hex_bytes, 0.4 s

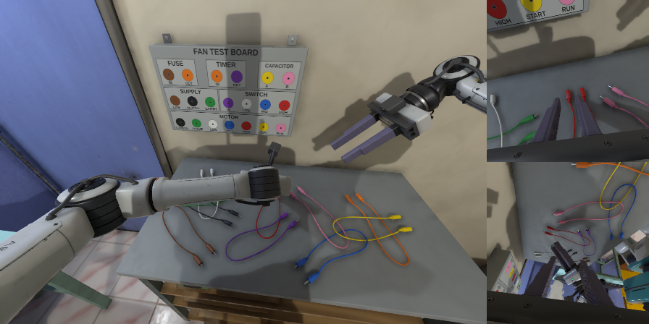R 264 284 385, -71 70 -7, 9 -1 -100, 49. L 76 439 417, 14 71 69, 98 0 -20, 31. Base. Head 0 40. Camera 504, 0 64 77, 100 0 0

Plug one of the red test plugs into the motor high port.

8008008008008008009DC7DA7FA94F800800800C1D800800800800800
